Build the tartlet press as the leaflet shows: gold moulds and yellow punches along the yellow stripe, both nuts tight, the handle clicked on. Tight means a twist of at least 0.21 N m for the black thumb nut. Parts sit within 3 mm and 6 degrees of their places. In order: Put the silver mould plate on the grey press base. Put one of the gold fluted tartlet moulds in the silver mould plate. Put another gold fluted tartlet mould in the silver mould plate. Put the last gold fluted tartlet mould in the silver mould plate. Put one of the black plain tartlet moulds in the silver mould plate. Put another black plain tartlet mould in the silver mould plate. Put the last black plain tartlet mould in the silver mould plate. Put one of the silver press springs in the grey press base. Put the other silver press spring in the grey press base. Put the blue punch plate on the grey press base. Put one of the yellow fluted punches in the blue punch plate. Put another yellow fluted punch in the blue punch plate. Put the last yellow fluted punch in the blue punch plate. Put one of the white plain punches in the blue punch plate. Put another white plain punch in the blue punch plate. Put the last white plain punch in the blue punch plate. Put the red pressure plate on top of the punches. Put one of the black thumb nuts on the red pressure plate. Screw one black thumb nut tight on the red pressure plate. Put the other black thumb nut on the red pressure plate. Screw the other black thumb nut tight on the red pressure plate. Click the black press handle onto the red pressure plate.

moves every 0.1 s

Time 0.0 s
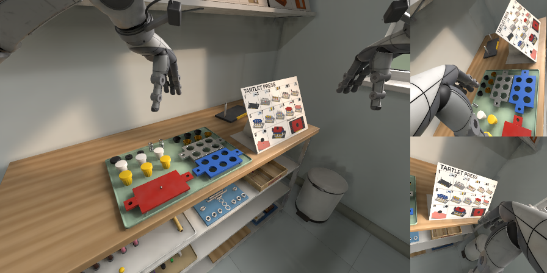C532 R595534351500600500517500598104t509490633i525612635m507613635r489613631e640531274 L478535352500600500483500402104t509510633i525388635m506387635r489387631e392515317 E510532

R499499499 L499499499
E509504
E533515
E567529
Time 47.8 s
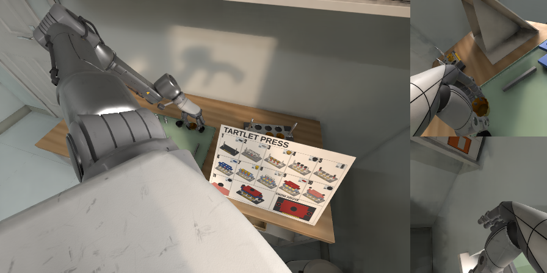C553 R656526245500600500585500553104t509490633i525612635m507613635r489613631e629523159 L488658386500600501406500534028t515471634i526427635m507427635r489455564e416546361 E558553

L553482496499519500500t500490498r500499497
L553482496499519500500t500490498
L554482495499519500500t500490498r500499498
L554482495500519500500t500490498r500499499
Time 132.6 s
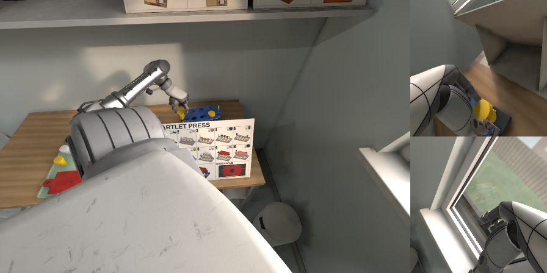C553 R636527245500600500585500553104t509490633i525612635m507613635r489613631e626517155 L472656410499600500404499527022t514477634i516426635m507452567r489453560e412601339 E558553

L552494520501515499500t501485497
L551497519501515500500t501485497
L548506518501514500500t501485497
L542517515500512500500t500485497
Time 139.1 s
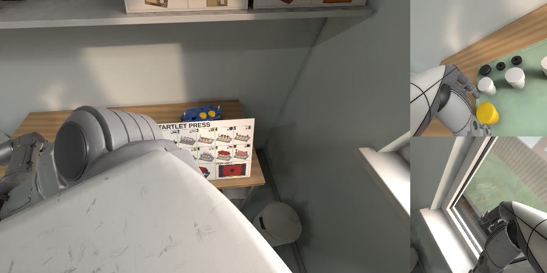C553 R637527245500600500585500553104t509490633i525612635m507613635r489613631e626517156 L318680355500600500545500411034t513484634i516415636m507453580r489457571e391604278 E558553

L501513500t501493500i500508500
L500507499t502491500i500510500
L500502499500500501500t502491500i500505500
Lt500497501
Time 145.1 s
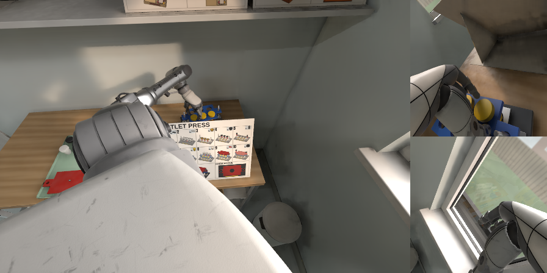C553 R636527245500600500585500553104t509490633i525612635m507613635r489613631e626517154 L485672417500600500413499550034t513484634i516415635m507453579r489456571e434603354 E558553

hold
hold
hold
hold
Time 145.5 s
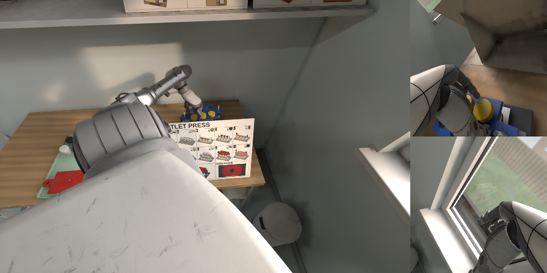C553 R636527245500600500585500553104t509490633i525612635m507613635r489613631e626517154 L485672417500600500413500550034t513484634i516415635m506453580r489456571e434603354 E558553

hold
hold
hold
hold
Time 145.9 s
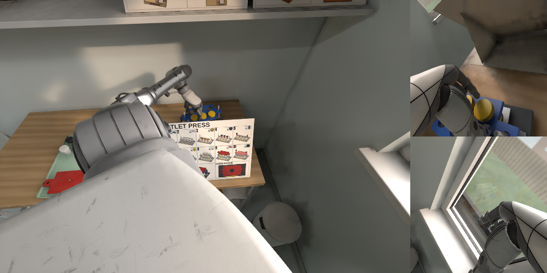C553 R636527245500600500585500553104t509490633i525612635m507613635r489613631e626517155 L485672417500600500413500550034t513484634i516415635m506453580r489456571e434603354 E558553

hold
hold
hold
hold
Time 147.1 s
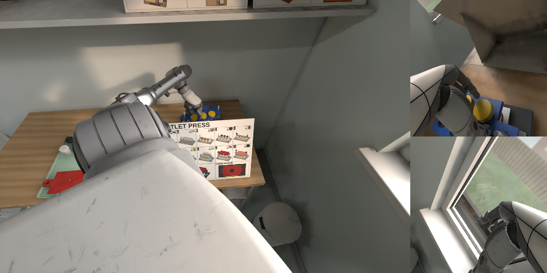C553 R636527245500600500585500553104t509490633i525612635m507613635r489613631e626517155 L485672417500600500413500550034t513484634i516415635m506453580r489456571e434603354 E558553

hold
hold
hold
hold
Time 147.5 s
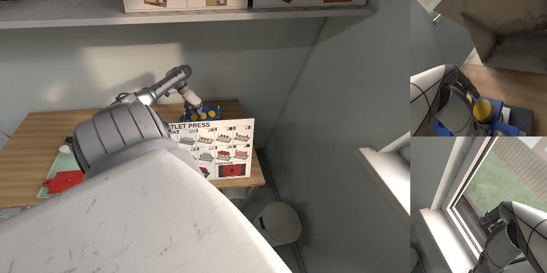C553 R636527245500600500585500553104t509490633i525612635m507613635r489613631e626517155 L485672417500600500413500550034t513484634i516415635m506453580r489456571e434603354 E558553

hold
hold
hold
hold
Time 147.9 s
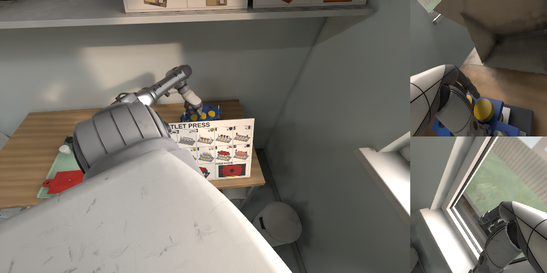C553 R636527245500600500585500553104t509490633i525612635m507613635r489613631e626517155 L485672417500600500413500550034t513484634i516415635m506453580r489456571e434603354 E558553

hold
hold
hold
hold
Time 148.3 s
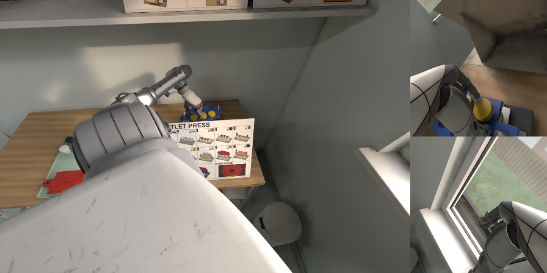C553 R636527245500600500585500553104t509490633i525612635m507613635r489613631e626517155 L485672417500600500413500550034t513484634i516415635m506453580r489456571e434603354 E558553

hold
hold
hold
hold
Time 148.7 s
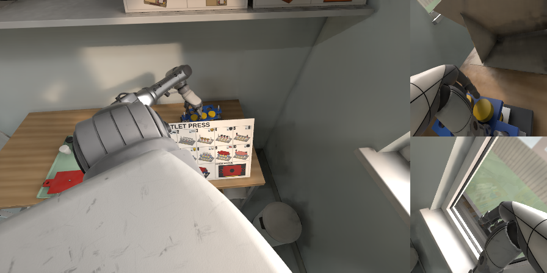C553 R636527245500600500585500553104t509490633i525612635m507613635r489613631e626517155 L485672417500600500413500550034t513484634i516415635m506453580r489456571e434603354 E558553

L499488498
L497476497500499500500
L488466494500496499500
L476464491500493499500
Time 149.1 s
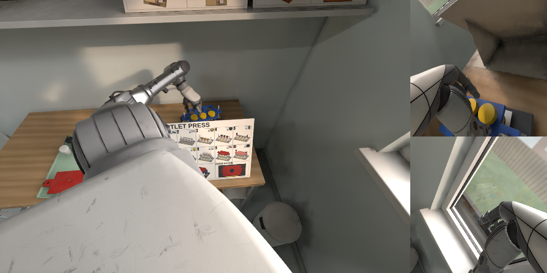C553 R636527245500600500585500553104t509490633i525612635m507613635r489613631e625517154 L483664416500600500412500548034t513484634i516415635m506453580r489456571e428600352 E558553

L462473487500489500500
L452486483500486500500
L448498481499485500500
L447504482499484499500
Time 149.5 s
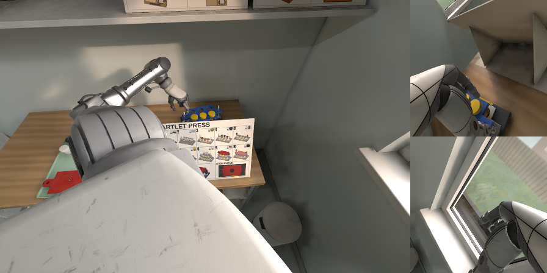C553 R636527245500600500585500553104t509490633i525612635m507613635r489613631e626517155 L465657410499600501405499531034t513484634i516415635m506453580r489456571e411597341 E558553

L448507482500484499500
L448507482500485500500
L448507481500485501500
L447507481500485500500
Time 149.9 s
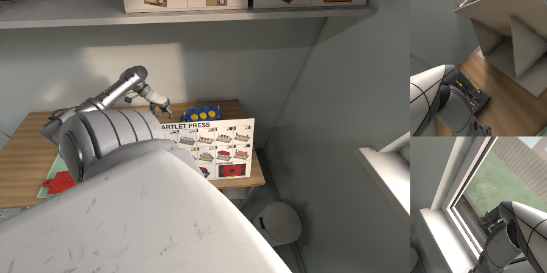C553 R636527245500600500585500553104t509490633i525612635m507613635r489613631e626517155 L444661403500600501400500509034t513484634i516415635m506453580r489456571e399597325 E558553

L447508481500485500500
L448508482500484500500
L448507482500484501500
L448507482500485501500
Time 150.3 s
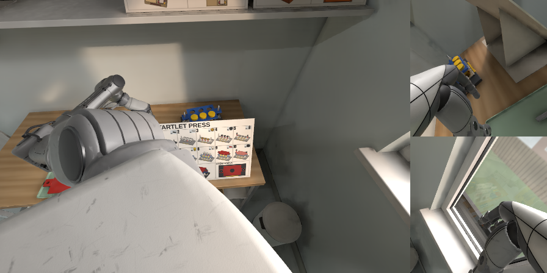C553 R637527245500600500585500553104t509490633i525612635m507613635r489613631e626517155 L424664397500600501401500489034t513484634i516415635m506453580r489456571e392597311 E558553

L448507482500485500500
L448507482500485500500
L449507482500485501500
L448507481500485501500
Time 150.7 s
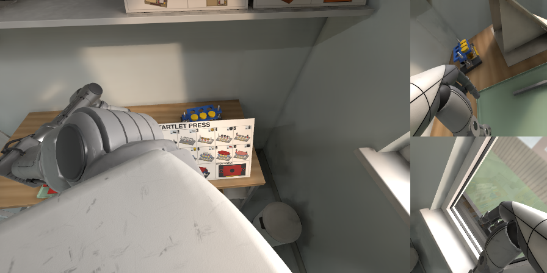C553 R637527245500600500585500553104t509490633i525612635m507613635r489613631e626517155 L402667390500600500406500467034t513484634i516415635m506453580r489456571e388596300 E558553

L448507482500485501500
L448507482500484500500
L448507482500484500500
L448508481500485501500
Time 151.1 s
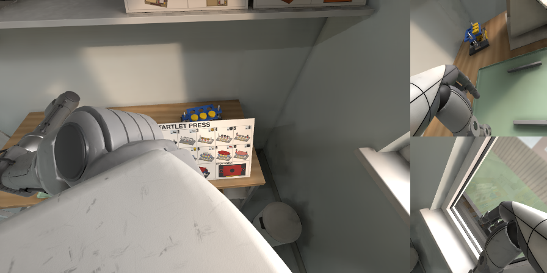C553 R637527245500600500585500553104t509490633i525612635m507613635r489613631e626517155 L381670383501600500416500446034t513484634i516415635m506453580r489456571e387596295 E558553

L448507482500485501500
L450507483500485501500
L459511486500488501500
L471514490500492501500
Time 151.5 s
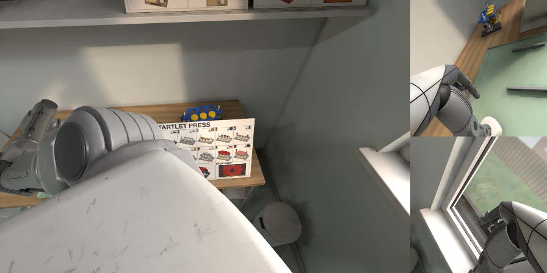C553 R637527245500600500585500553104t509490633i525612635m507613635r489613631e626517155 L358675375501600500430500428034t513484634i516415635m506453580r489456571e387596295 E558553

L486510495500496501500
hold
L500499500
hold
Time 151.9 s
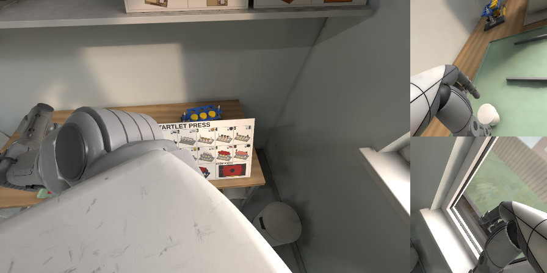C553 R637527245500600500585500553104t509490633i525612635m507613635r489613631e626517155 L354678374500600500433500426034t513484634i516415635m506453580r489456571e388596297 E558553

hold
hold
hold
hold
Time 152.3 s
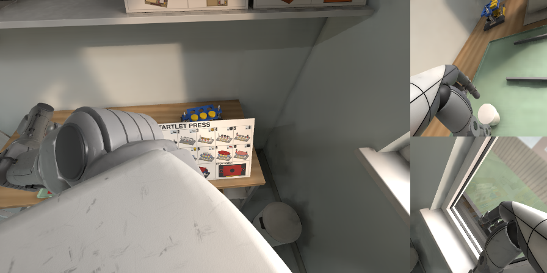C553 R637527245500600500585500553104t509490633i525612635m507613635r489613631e626517155 L354677374500600500433500426034t513484634i516415635m506453580r489456571e388596298 E558553

L500500500
hold
hold
hold
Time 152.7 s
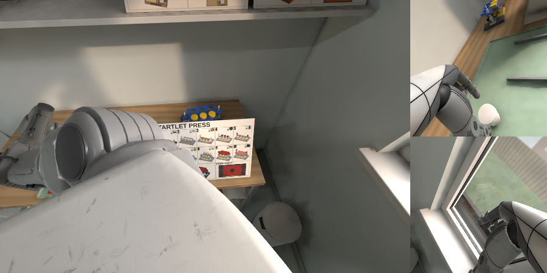C553 R637527245500600500585500553104t509490633i525612635m507613635r489613631e626517155 L354678375500600500433500426034t513484634i516415635m506453580r489456571e388596298 E558553

hold
hold
hold
hold
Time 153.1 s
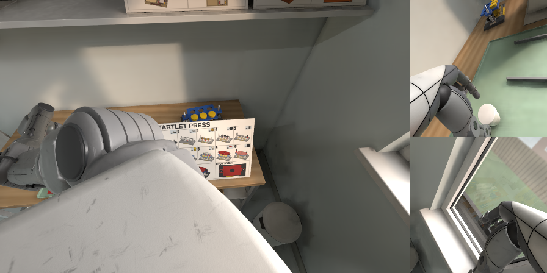C553 R637527245500600500585500553104t509490633i525612635m507613635r489613631e626517155 L354678375500600500433500426034t513484634i516415635m506453580r489456571e388596298 E558553

hold
hold
hold
hold
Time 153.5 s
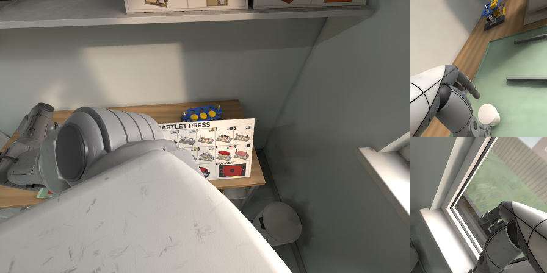C553 R637527245500600500585500553104t509490633i525612635m507613635r489613631e626517155 L354678374500600500433500426034t513484634i516415635m506453580r489456571e388596298 E558553

hold
hold
hold
hold
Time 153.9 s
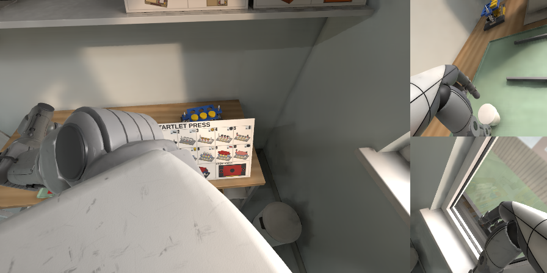C553 R637527245500600500585500553104t509490633i525612635m507613635r489613631e626517155 L354678374500600500433500426034t513484634i516415635m506453580r489456571e388596298 E558553

hold
hold
hold
hold
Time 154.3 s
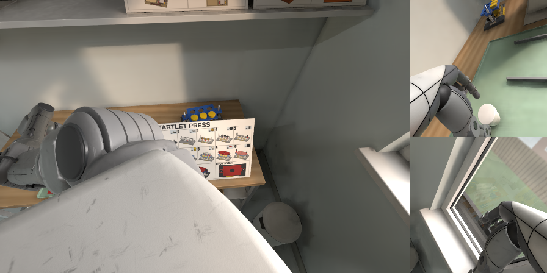C553 R637527245500600500585500553104t509490633i525612635m507613635r489613631e626517155 L354678375500600500433500426034t513484634i516415635m506453580r489456571e388596298 E558553

hold
hold
hold
hold
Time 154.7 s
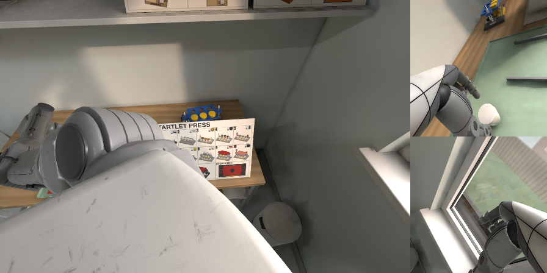C553 R637527245500600500585500553104t509490633i525612635m507613635r489613631e626517155 L354678375500600500433500426034t513484634i516415635m506453580r489456571e388596298 E558553

hold
hold
hold
hold
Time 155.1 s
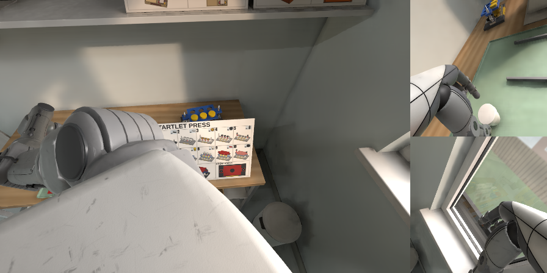C553 R637527245500600500585500553104t509490633i525612635m507613635r489613631e626517155 L354678375500600500433500426034t513484634i516415635m506453580r489456571e388596298 E558553

hold
hold
hold
hold
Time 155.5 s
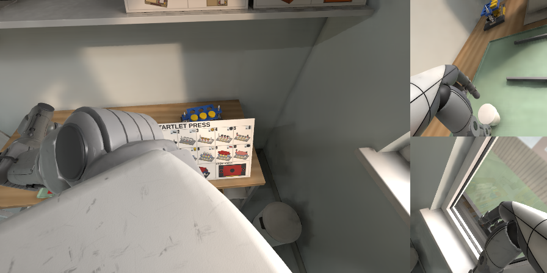C553 R637527245500600500585500553104t509490633i525612635m507613635r489613631e626517155 L354678375500600500433500426034t513484634i516415635m506453580r489456571e388596298 E558553

hold
hold
hold
hold
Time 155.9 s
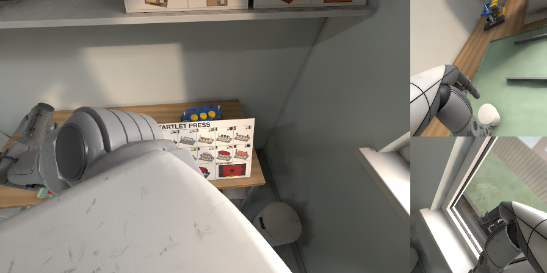C553 R637527245500600500585500553104t509490633i525612635m507613635r489613631e626517155 L354678375500600500433500426034t513484634i516415635m506453580r489456571e388596298 E558553

hold
hold
hold
hold
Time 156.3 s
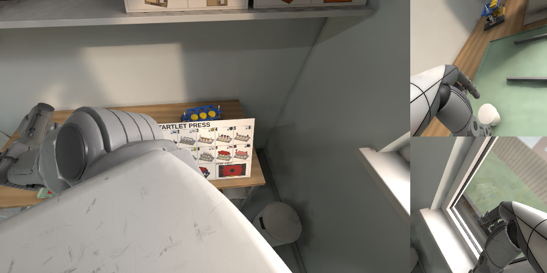C553 R637527245500600500585500553104t509490633i525612635m507613635r489613631e626517155 L354678375500600500433500426034t513484634i516415635m506453580r489456571e388596298 E558553

hold
hold
hold
hold
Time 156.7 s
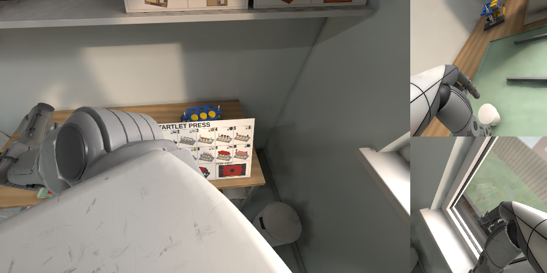C553 R637527245500600500585500553104t509490633i525612635m507613635r489613631e626517155 L354678375500600500433500426034t513484634i516415635m506453580r489456571e388596298 E558553

hold
hold
hold
hold
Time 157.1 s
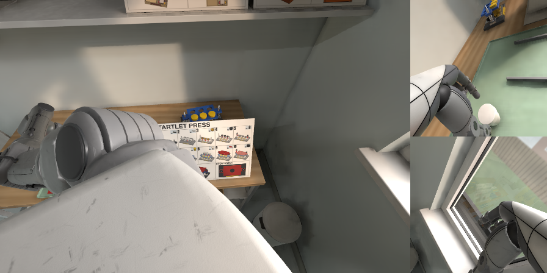C553 R637527245500600500585500553104t509490633i525612635m507613635r489613631e626517155 L354678375500600500433500426034t513484634i516415635m506453580r489456571e388596298 E558553

hold
hold
hold
hold
